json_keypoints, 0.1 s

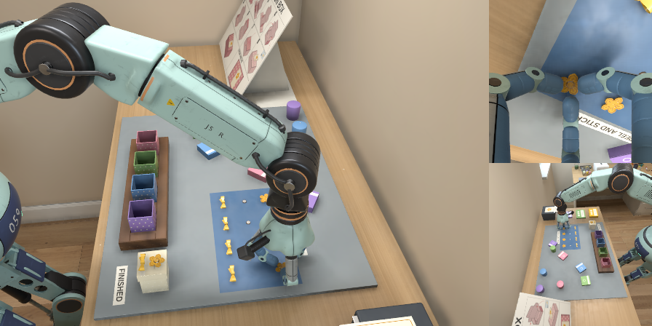R 603 -254 17, 0 0 -100, 5 100 0, 18, tips 0 -17 132, 15 8 132, -14 9 132. Base. Camera 438 -690 673, 15 74 -66, 98 -20 1
{"arm": {"points": [602.1, -253.8, 137.0, 601.7, -272.9, 17.1, 603.5, -235.2, 17.0], "thumb": [0.0, -17.0, 132.3], "index": [14.6, 8.4, 132.3], "middle": [-14.5, 8.7, 132.3]}, "base": [0.0, 0.0, 0.000]}

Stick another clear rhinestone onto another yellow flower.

{"arm": {"points": [601.4, -239.8, 140.0, 602.2, -260.0, 20.2, 604.1, -222.0, 19.9], "thumb": [0.0, -17.2, 132.4], "index": [14.9, 9.0, 132.4], "middle": [-14.7, 8.9, 132.5]}, "base": [0.0, 0.2, 0.000]}
